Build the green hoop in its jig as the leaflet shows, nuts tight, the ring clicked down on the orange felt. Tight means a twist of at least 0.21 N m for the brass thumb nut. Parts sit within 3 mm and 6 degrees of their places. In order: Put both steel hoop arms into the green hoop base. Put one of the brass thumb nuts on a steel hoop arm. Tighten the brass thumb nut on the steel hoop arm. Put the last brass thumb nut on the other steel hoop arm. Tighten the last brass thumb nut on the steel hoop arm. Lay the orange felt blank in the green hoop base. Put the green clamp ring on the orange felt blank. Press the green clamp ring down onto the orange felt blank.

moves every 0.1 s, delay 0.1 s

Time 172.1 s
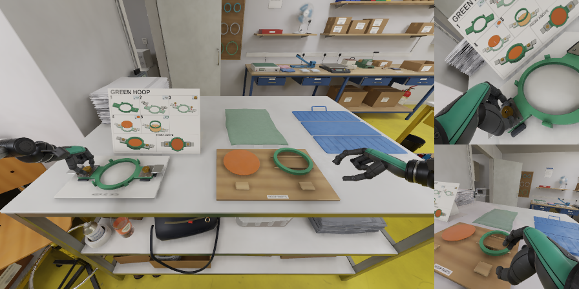C538 R604594336443579521500474597044t515517624i524576625m506576625r490541566l479539560e628536224 L372613356500600501490501400010t512470624i516435625m507456570r490458562l479459556e374543250 E500538

Lt500478494i504520493
Lt501477495i502520494
Li500520494
Lt505477496i498520494
Lt496497500i503501500
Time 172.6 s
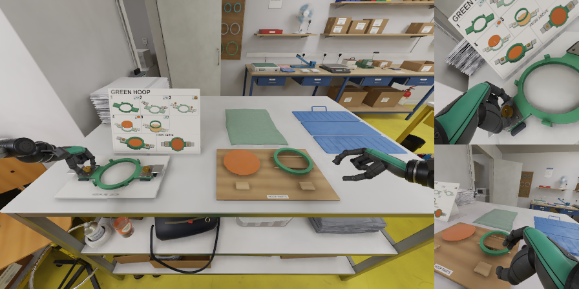C538 R604594336443579521500474597044t515517624i524576625m506576625r490541566l479539560e628536224 L372613355500600500490500400005t504467624i525439625m507456570r490458562l479459556e374543250 E500538

Lt496501500i504497500
Lt496502500i504495500
Lt500504500i501494500
Lt506507500i494492500
Lt513508500i487492500
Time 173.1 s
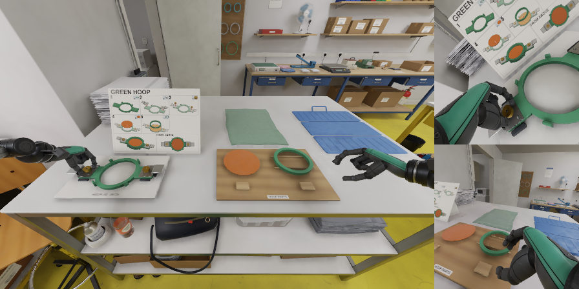C538 R604594336443579521500474597044t515517624i524576625m506576625r490541566l479539560e628536224 L372613356500600501490500400007t498468624i531438625m507456570r490458562l479459556e374543250 E500538

Lt515506500i486495500
Lt511500499i490499500
Lt506490498i497509499
Lt503481495i501518496
Lt502480495i503520495
